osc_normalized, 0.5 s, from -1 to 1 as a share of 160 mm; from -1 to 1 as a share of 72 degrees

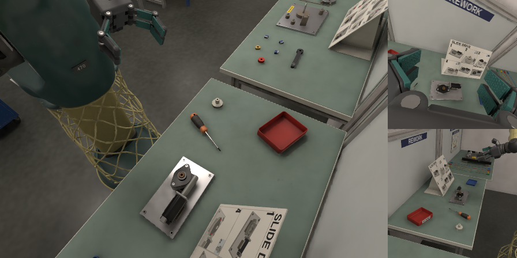R 559 76 452, 90 -8 -43, -3 -99 12, 112. Camera 960 -134 746, -44 36 -83, 71 70 -8

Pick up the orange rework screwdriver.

[0.070, 0.082, -0.209, -0.197, 0.106, 0.106, -1.00]
